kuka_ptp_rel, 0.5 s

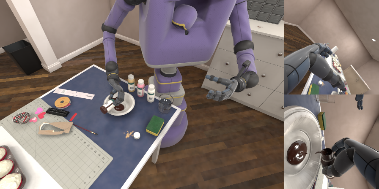R joints -36 27 9 110 40 -2 -64, 337 -409 86, 65 -45 -62, 70 66 26, 34, tips 17 8 106, 26 57 107, 7 57 107. L joints 35 16 -40 79 118 -40 8, 501 -23 304, -35 -94 4, -94 35 0, 83, tips 17 11 104, 26 -92 107, 7 -92 107. Torso joints 429. Camera 870 -346 689, -68 11 -72, 16 99 1

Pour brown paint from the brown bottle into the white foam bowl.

R: PTP_REL {A1 -0.13, A2 -0.15, A3 -0.19, A4 -0.20, A5 -0.45, A6 1.17, A7 -0.43}
R: GRIP(19.0)
